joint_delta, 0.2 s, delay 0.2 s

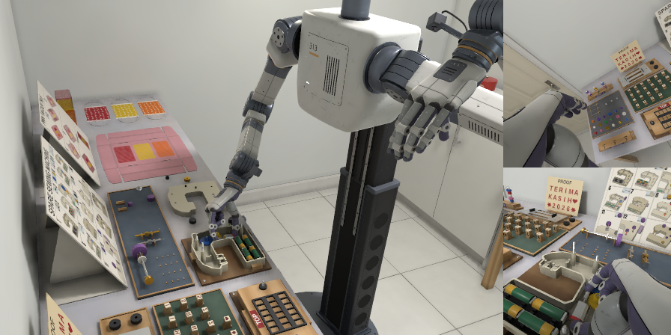R joints -3 33 -49 109 -12 -35 82, 393 -46 31, 12 53 -84, 99 -5 11, 30, tips 15 15 124, 15 76 125, 6 45 63, -10 42 56, -22 41 51. L joints -49 74 100 122 96 -102 17, 320 473 535, 0 0 -100, -100 0 0, 96, tips 15 12 123, 21 -106 124, 4 -106 125, -13 -107 122, -28 -104 102. Torso joints 835. Base. Camera 939 921 859, -48 -74 -48, -85 53 4

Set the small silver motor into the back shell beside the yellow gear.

R500500500500500500500499t500499500i500501500m500500500r500499500l501500500 B500500500
